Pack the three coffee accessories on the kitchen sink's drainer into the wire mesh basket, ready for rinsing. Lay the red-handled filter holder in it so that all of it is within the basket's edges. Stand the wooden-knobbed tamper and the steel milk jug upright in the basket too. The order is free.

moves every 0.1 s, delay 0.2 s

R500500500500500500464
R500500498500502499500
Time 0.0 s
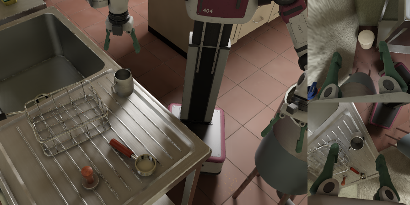C550 R474674458500600500599500487100e442629507 L607707378464573442414498551100e653689459

R499501495499505498500
R498502490498509496500
R498503485498512494500
R498503482497515493500
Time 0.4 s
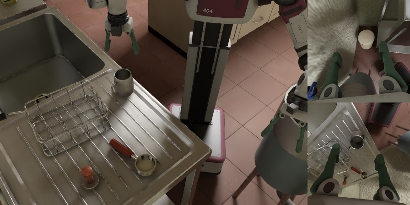C550 R473675455503600498598496479085e442631507 L607707378464573442414498551100e653689459

R498504480497516493500
R498504480497517493500
R498503480497517492500
R497503479496517492500
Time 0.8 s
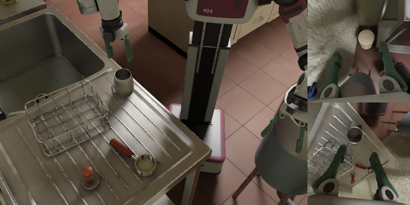C550 R472676447513599493589485457064e442639503 L606707378464573442414498551100e653689459

R497503479496516493500
R497503479497516493500
R497504479497517492500
R497504479497517492500
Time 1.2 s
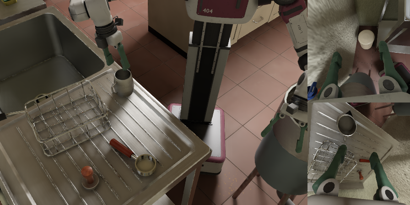C550 R471678438522596484573472437064e443644501 L606707378464573442414498551100e653689459

R497503479497516493500
R498503478497516493500
R497503479497517492500
R497503478497517492500
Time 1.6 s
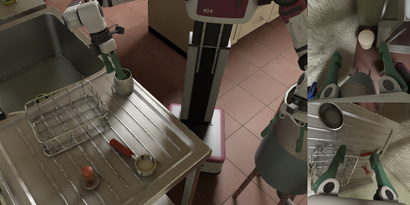C550 R470679428528592473551462423064e444650498 L606707378464573442414498551100e653689459

R497503478497517492500
R496503479497517493500
R496503479497517493500
R497503478497516492500
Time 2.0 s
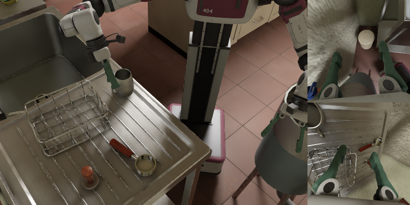C550 R468681419530587462524454414064e446654495 L606707378464573442414498551100e653689459

R496503478497516492500
R496503478498517492500
R496503479498517493500
R496503479497517493500
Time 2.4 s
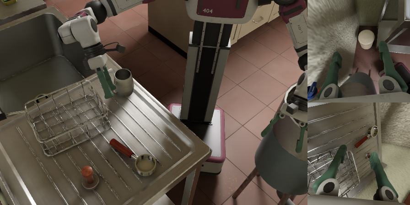C550 R466682409530582452496450413064e448658491 L606707378464573442414498551100e653689459

R496503478497517492500
R495503478497516492500
R495503479497516492500
R495503479497517492500
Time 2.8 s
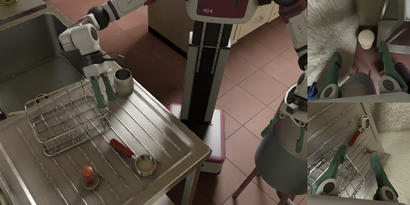C550 R464684399526577441469449420064e451662487 L607707378464573442414498551100e653689459

R495503479497517492500
R496503479497516492500
R495503479497517492500
R495503479497517492500
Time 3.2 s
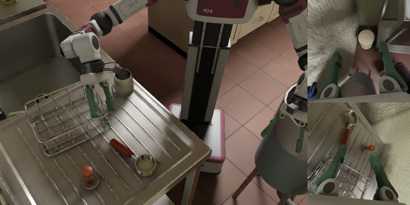C550 R462685390520571433444452433064e454665483 L606707378464573442414498551100e653689459

R495503479497516492500
R495503480497516492500
R494503480497517492500
R495503480497517492500
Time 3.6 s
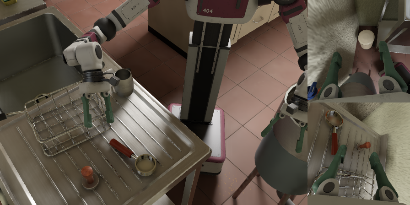C550 R460687381510566426423458451064e457668478 L606707378464573442414498551100e653689459

R495504480498516492500
R494503480497516492500
R495504481497517492500
R495504482497517492500
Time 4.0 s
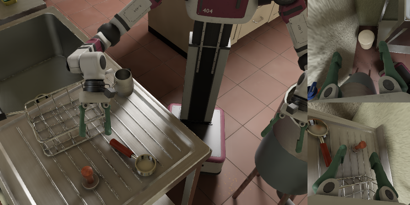C550 R457688372500563422409467474064e462669472 L607707378464573442414498551100e653689459

R495504483497517492500
R495505484497516492500
R495505484497516492500
R495506486498517492500
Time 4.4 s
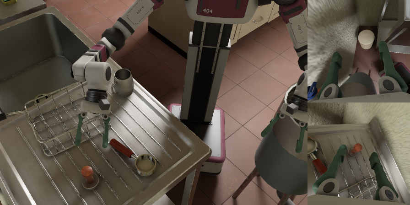C550 R455690364487560421402479499064e466670466 L607707378464573442414498551100e653689459

R496506487497517492500
R496506489497516492500
R496507492497515492500
R498507494498513493500
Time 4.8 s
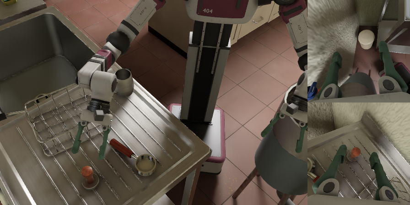C550 R453693358475559423403492525064e471669460 L607708378464573442414498551100e653689459

R498506497499509495500
R499504499499506497500
hold
hold
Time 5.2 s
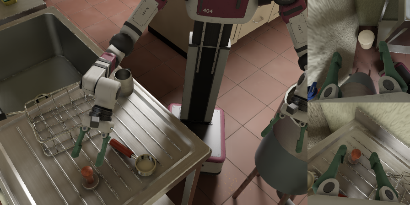C550 R452696356469560426408501539064e474668457 L607708378464573442414498551100e653689459

hold
R499504498498500501500
R499509495496500502500
R498516491496500502500
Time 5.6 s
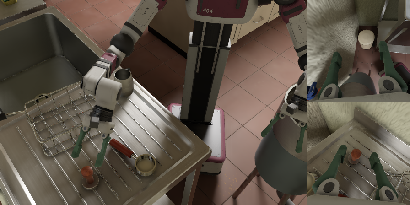C550 R452697355468558425408500540064e474668457 L607707378464573442414498551100e653689459

R497520489497500502500
R497520489
R498518491499500501500
R498513494499500500500
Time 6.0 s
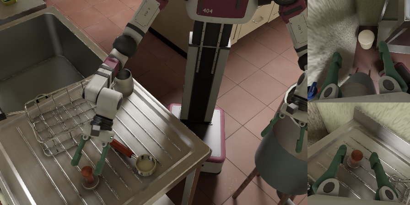C550 R451706351467555423408500539064e478667453 L606707378464573442414498551100e653689459

R498509496499500500460
R498505498500500500460
R499503499500500500460
hold
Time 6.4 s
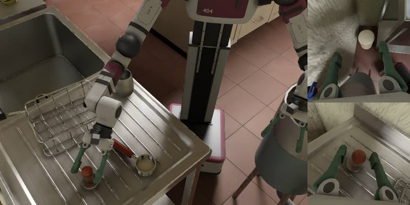C550 R450709349467554423408500539064e481662449 L607708378464573442414498551100e653689459

R500501500
R500500500500500500460
R500500500500500500460
R500499500500500500460
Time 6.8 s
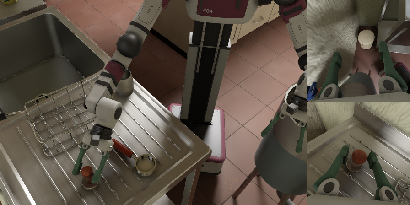C550 R450710349467554423408500539043e482661448 L607708378464573442414498551100e653689459

R500499500500500500465
hold
hold
hold
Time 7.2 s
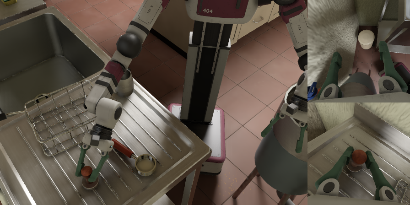C550 R450710349467554423408500539029e482661448 L606708378464573442414498551100e653689459

hold
hold
hold
R500495500
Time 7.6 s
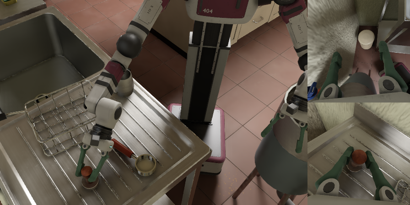C550 R450710349467554423408500539028e482661448 L606708378464573442414498551100e653689459

R500490500
R499483501
R499478504
R497478506500501500500
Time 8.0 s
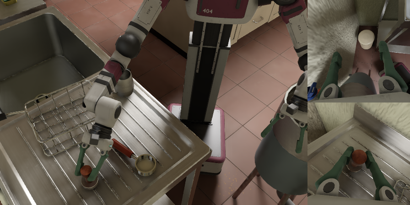C550 R450706349467554423408500539028e480663450 L606708378464573442414498551100e653689459

R495485507
R497492504
hold
hold
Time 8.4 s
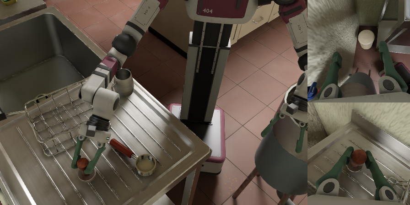C550 R448700351466554423408500540028e476665453 L606707378464573442414498551100e653689459

hold
hold
hold
R495493507
R488486513500501500500
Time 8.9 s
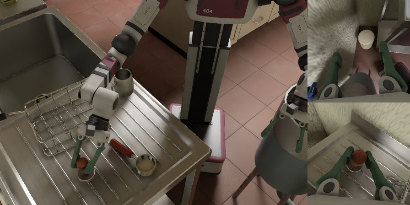C550 R448700351466554423409500540028e476665453 L606708378464573442414498551100e653689459

R480478522500503500500
R474471529500504500500
R471469535500504500500
R470470538500504500500
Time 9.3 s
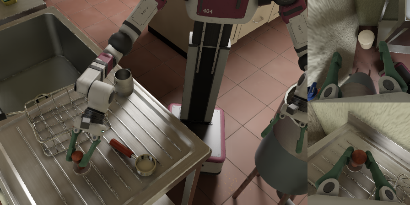C550 R442693358464554424410500543028e468667461 L606708378464573442414498551100e653689459

R469475540499504500500
R468483542500505501500
R467492545500505501500
R468497546500505500500
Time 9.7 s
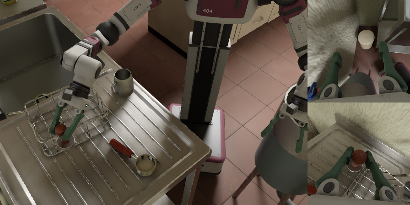C550 R427681377458554427413500549028e456663476 L606708378464573442414498551100e653689459

R471502543500505500500
R475507537500505500500
R485519523500504500500
R494532510
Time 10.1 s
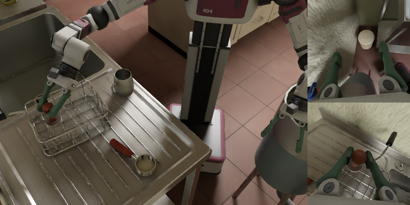C550 R415682393454554430416500555028e448659493 L606707378464573442414498551100e653689459

R499543502
R500546501500501500500
R500537501500501500500
R501525502
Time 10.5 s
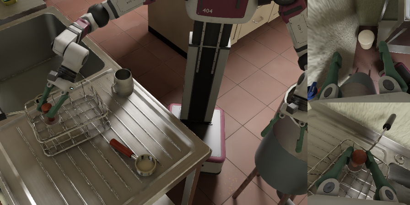C550 R412697397452554431418500557028e451667495 L606708378464573442414498551100e653689459

R501515502
R501508501
R501503500
hold
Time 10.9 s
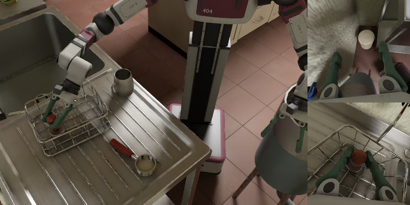C550 R412708398452554431418500557028e454671494 L606707378464573442414498551100e653689459

hold
hold
R500500501500500500525
hold
hold
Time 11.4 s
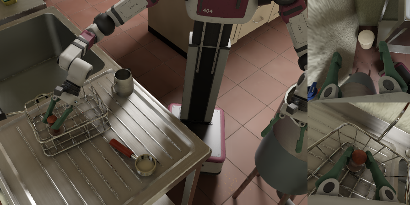C550 R412708398452554431418500557028e454671494 L606708378464573442414498551100e653689459

R500500500
hold
hold
hold
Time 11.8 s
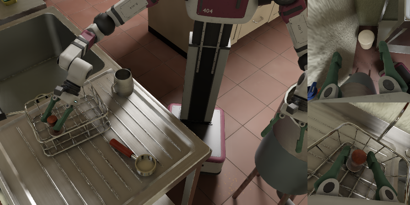C550 R412708398452554431418500557053e454671494 L606707378464573442414498551100e653689459

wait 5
R500501500
hold
hold
hold
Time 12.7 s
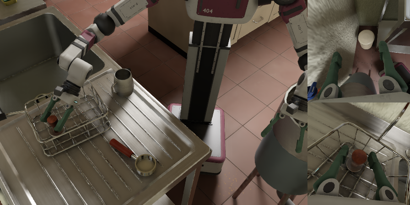C550 R412709398452554431418500557054e454672494 L606707378464573442414498551100e653689459

R500490500
R501480500501500500538
R503472499502499500500
R506468498504498499500
R517474492508496497500
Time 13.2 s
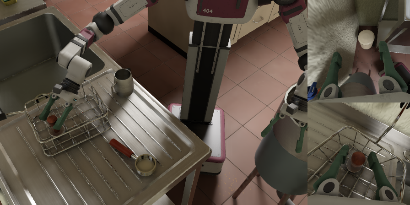C550 R413703398452555431418499557054e452668494 L606708378464573442414498551100e653689459

R530484485510494496500
R541494479511493496500
R547499476511493495500
R549501476510493494500
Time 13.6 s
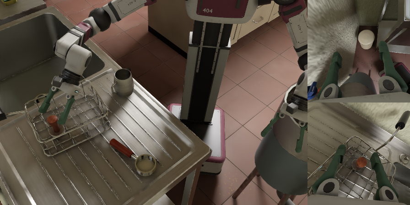C550 R422693393459564435414496551078e452665486 L606707378464573442414498551100e653689459

R549503477510493495500
R549505478510493495500
R550506479510493494500
R550507480509493494500
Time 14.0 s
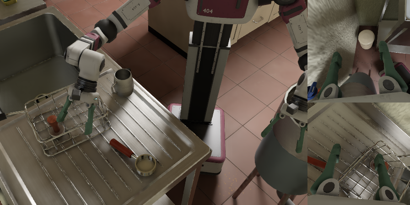C550 R446695381472578444408496540092e462668470 L607707378464573442414498551100e653689459

R550508481509493495500
R550510482509494495500
R550511483508494495500
R550511484508493495500
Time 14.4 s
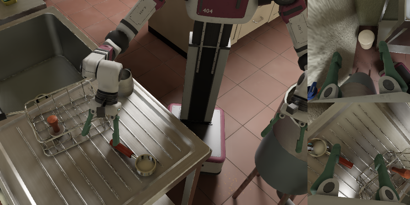C550 R466698374483586452405498531092e475667456 L606708378464573442414498551100e653689459

R549511485509493495500
R544513486509494496500
R536514489509495498500
R522512494507496500500
